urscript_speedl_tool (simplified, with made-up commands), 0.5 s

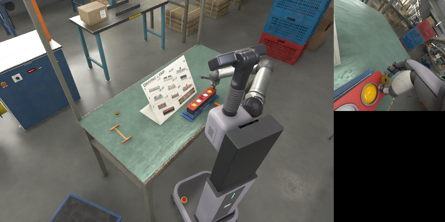R 344 1019 1181, 0 100 0, 49 0 87, 29, tips 14 17 104, 20 59 105, 5 60 105, -8 36 47. Base. Camera 1915, 1 74 68, 100 -1 0

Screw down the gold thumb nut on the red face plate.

speedl(in_tool([0.001, -0.004, 0.000, 0.00, -0.01, -1.75]), a=5)
rq_move(146)
set_thumb([-0.001, 0.001, 0.000])
set_index([0.000, 0.003, 0.000])
set_middle([0.000, 0.000, 0.000])
set_ring([0.000, -0.003, 0.011])
set_base([0.000, 0.000, 0.000])
